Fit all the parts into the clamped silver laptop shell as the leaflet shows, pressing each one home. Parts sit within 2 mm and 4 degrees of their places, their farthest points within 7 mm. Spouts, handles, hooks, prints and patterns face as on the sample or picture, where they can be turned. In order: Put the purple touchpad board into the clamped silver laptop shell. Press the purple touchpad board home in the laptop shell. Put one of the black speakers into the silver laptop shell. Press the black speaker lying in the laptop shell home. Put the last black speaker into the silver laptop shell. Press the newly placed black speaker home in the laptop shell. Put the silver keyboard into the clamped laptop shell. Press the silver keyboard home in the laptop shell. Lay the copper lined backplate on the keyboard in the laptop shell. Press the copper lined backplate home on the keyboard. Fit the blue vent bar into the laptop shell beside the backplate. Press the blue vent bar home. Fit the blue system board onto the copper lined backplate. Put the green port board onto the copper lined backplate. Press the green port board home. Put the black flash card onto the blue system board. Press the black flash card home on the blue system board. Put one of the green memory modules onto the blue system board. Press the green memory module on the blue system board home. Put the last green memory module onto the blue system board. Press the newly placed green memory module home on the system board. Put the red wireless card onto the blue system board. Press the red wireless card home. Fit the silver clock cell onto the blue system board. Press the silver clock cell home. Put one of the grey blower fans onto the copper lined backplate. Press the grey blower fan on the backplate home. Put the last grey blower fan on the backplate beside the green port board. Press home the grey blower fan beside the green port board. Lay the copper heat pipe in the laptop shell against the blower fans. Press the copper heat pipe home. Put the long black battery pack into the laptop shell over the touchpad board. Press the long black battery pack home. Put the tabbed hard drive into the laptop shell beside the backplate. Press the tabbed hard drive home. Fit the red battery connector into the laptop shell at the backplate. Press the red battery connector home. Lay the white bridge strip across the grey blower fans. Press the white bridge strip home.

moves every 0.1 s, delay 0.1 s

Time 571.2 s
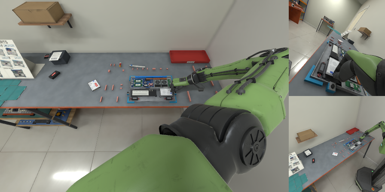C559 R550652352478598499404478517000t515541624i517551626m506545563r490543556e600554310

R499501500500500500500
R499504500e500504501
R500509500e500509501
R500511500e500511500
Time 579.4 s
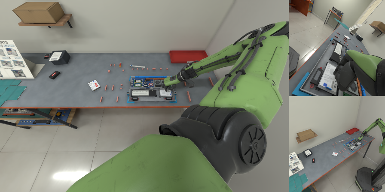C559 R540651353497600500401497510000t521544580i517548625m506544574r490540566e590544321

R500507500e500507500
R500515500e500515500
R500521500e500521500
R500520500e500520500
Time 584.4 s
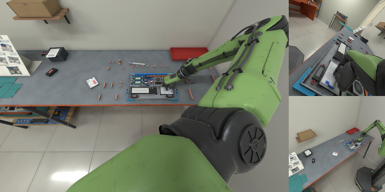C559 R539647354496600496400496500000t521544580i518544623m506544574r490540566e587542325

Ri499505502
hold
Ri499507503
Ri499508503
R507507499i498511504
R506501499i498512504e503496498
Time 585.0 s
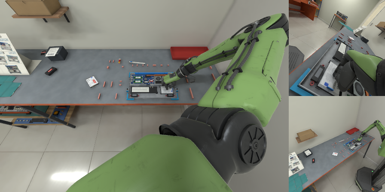C559 R539646355496600496400496500000t521543581i518542622m506544574r490540566e587541326

R506492499i498510503e503488498
R504483499i498510503e502480499
R501478498i499502501e501477499
R499481498i500497499e500482500
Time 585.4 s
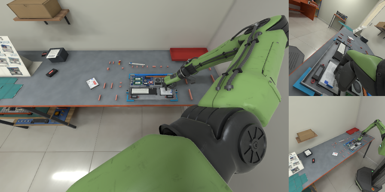C559 R540649353497600496400497501000t521544580i516552626m506544574r490540566e587542324

Ri501494498
hold
Ri500501501
Ri500502501
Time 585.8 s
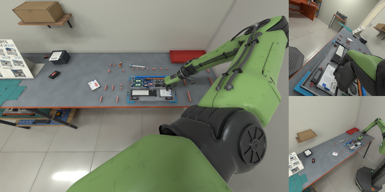C559 R540649353497600496400497501000t521544580i518545624m506544574r490540566e587542324

hold
Ri499501500
Rt500501508i498509502
Rt498492529i497528504
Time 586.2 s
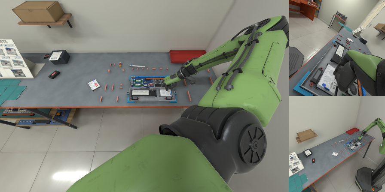C559 R540648353497600496400497501000t521544580i517548624m506544574r490540566e587542324

Rt496468543i498546502
Rt495449534i498545498
Rt497454515i501532495
Rt499471500
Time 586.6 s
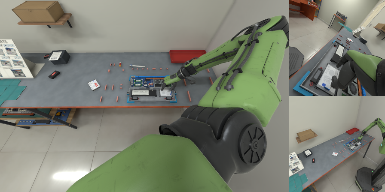C559 R540648353497600496400497501048t516507626i514596626m506544574r490540566e587542324

Rt499488497
Ri500503499
hold
Rt500499500
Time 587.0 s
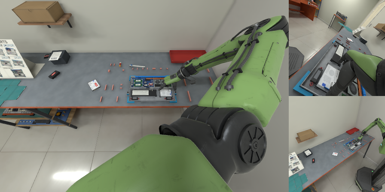C559 R540649353497600496400497501070t515488623i515604624m506544574r490540566e587542324

B503500503
B511500513
B523501529
R497500502 B535501545
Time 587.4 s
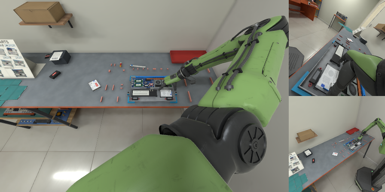C559 R539648354496600497400496501072t515487623i515606624m506544574r490540566e584542328

B546502557
B554503566
R499500500500499499500 B559504575
B562504577
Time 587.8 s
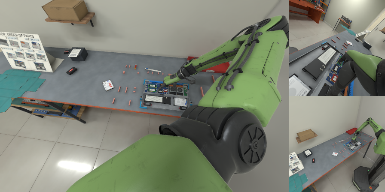C559 R539648353496600496400496501072t515487623i515606624m506544574r490540566e582542329

R498499499 B562504576
R499499499 B560504573
B553504567
B546503556
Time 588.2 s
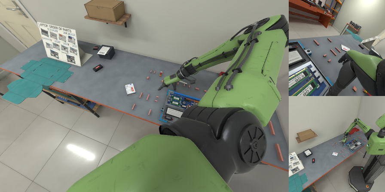C559 R539649353497600496400497500072t515487623i515606624m506544574r490540566e587541324

B536502543
B524501528
R502499498 B511501514
R503500498500501501500
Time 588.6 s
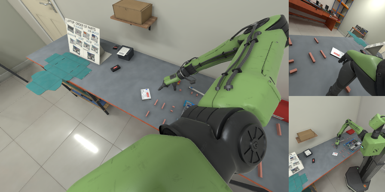C559 R540649353498600496400498500072t515487623i515606624m506544574r490540566e587541324

hold
hold
hold
hold
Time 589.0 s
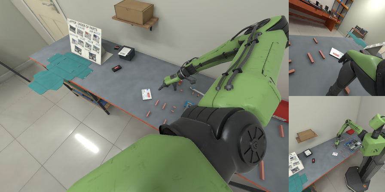C559 R540648353497600496400497501072t515487623i515606624m506544574r490540566e587542325

hold
R500499499
hold
hold
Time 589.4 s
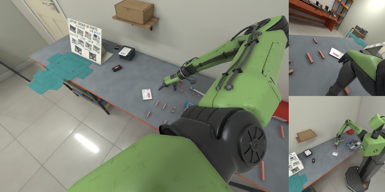C559 R540648353497600496400497501072t515487623i515606624m506544574r490540566e587542324

R507500508500504500500t500503501i500498501 B500500500
R515500516501508499500t500511502i500490502
R525499525501512499500t500511501i500489501
R532499529502515499500t500512501i500487500
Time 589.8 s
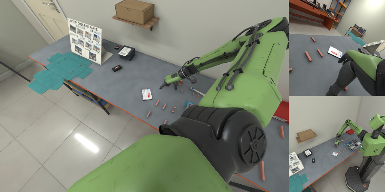C559 R544648357497600497400497508062t515494625i515599625m506544574r490540566e589543323

R536498531502517499500t500509497i500489492
R538498528501518499500t500510491i500487485
R539497526501518500500t501512484i501489484
R538497523502517500500t500510485i501490490
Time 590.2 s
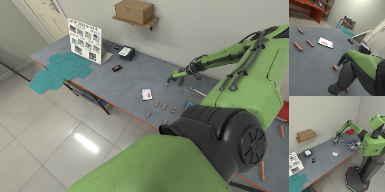C559 R556648368498600499404498528042t515506622i515583618m506544574r490540566e592545320

R533497518501514500500t501511490i501490496
R526497513501511500500t501510496i501490499
R514498507t501510498i501495499
Rt501509499i501495500
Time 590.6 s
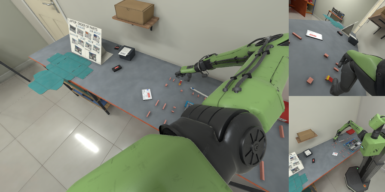C559 R571646377497600501412497548020t517522607i517569608m506544574r490540566e596549315

R500500500500500499500t499499499i500498499
Rt500503498i501491497m500500498r500500498
Rt500499500i500498500m500500501r499500500
Rt501502501m500500501r500500501
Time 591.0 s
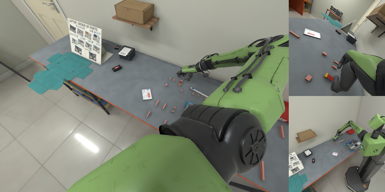C559 R572646377497600501413497549012t517526605i518563606m506543573r490540565e596549316

Rt501500501i500500501m500500501r500500501
R499500500t501508498i502492497m500500498r500500498
Rt500501500i500499500m500500499r500500499
Rt500501500i499503501m500500501r500500501
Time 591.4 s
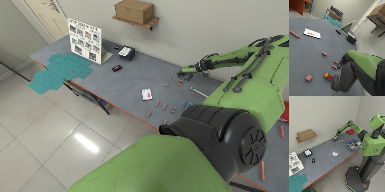C559 R571646377498600501413497549009t518529606i518562607m506543574r490540566e596549316

Rm500500501r500500501
Rr500500501
hold
hold
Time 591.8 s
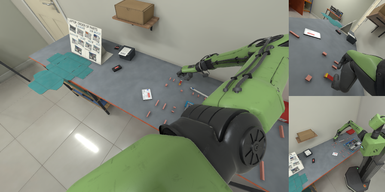C559 R571646377498600501413497549009t518530606i518565608m506543574r490540566e596549316

R500502500
R500508500e500509499
R500516500e500516499
R500521500e500521500
R500520500e500520500
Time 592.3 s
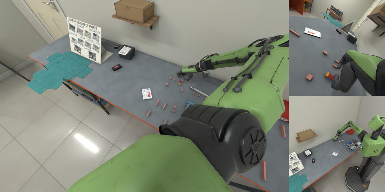C559 R571646377498600501413497549010t518530606i518565608m506543574r490540566e596550316

R500513500e500514500
hold
hold
hold
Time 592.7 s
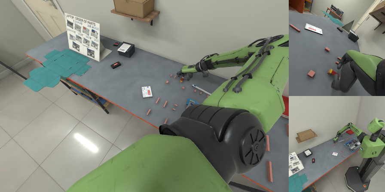C559 R571646377497600501413497549010t518530606i518565608m506543574r490540566e596549316

hold
hold
R499501500500501500500
R499502499
R499501499500501500500
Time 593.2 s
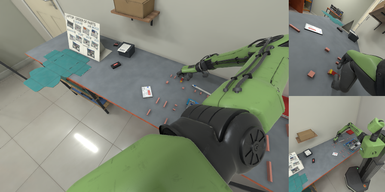C559 R571647377498600501413497549010t518530606i518565608m506543574r490540566e596549316

hold
hold
R500502500
R500506500e500507500
R500511500e500511500
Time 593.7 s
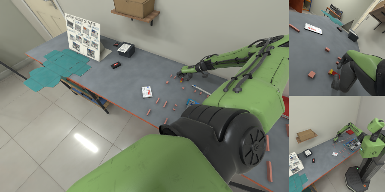C559 R571647377498600501413497550010t518530606i518565608m506543574r490540566e596549315

R500510500e500510500
hold
hold
R499499500
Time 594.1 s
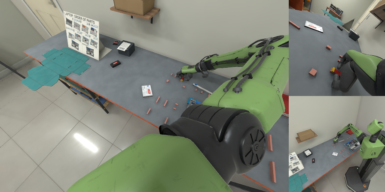C559 R571647377498600501413497550010t518530606i518565608m506543574r490540566e596549315

hold
hold
Rt500505500i501495500
hold
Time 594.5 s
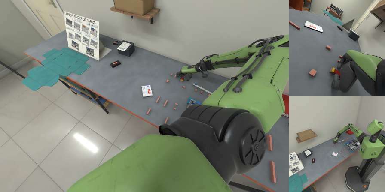C559 R571647377498600501413497550009t518530606i518565608m506543574r490540566e596549315

Ri501495500
Ri500495500
Ri500495500
Rt500499500i500499500
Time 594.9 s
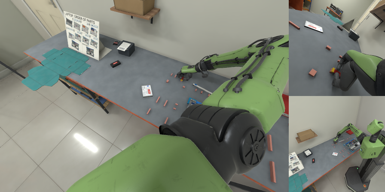C559 R571647377498600501413497550002t518534606i518558608m506543574r490540566e596549315

Rt500500499i500498498m500500499r500500499
Rm500500497r500500497
Rt500502499i500497499
Rm500500497r500500497
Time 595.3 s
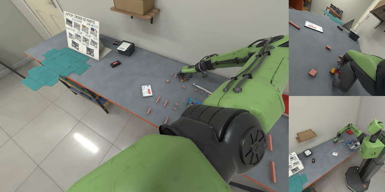C559 R571647377498600501413497550002t518533606i518558607m506543572r490540564e596549316

Rm500500497r500501497
hold
Rm500501498
R500499500
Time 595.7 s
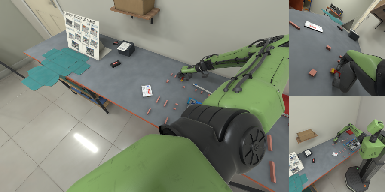C559 R571647377498600501413497550002t518533606i518558608m506544569r490541561e596549316

R500494500e500494500
R500485500e500485500
R499476499e500478500
R499471499e499475501
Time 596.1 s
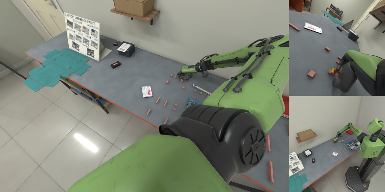C559 R571647377497600501413497549002t518534606i518558608m506544568r490541561e596549315

R500470499e499475501
R500473499e499476501
R500474498e500476500
R500474498e500476500
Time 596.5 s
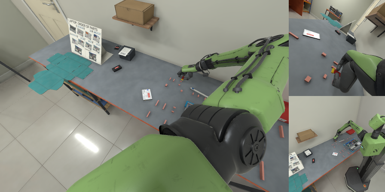C559 R571646377497600501413497549002t518534606i518558608m506544568r490541561e596550316

R500478498e500477500
R499485498e501482499
hold
hold
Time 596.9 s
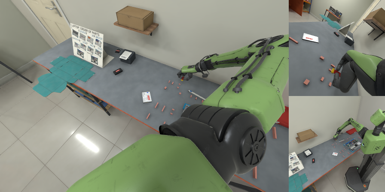C559 R571647377498600501413497550002t518534606i518558608m506544568r490541561e596549316

hold
hold
hold
B498500499
